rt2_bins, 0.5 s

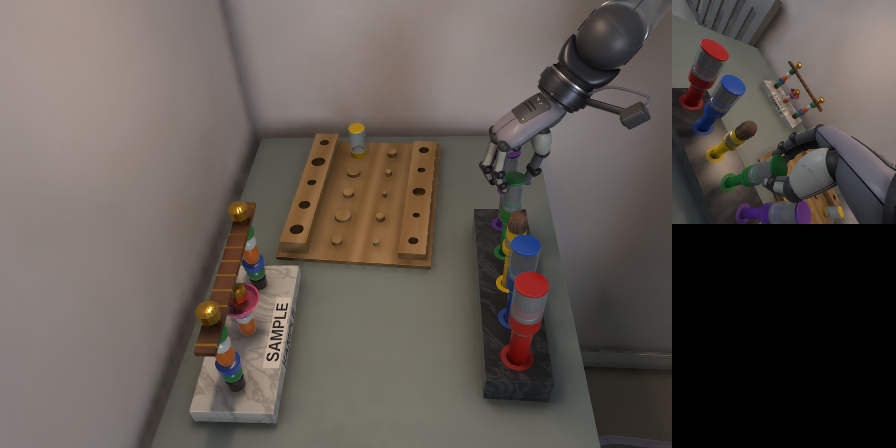R 407 -133 183, 0 1 -100, 94 35 1, 20, tips 13 22 104, 21 54 105, 6 55 105, -9 37 47. Base. Camera 475 486 687, 21 -70 -68, -98 -19 -10

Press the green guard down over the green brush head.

0 127 127 121 127 131 128 239 129 135 123 127 124 126 128 125 126 128 128 128 128 128 128
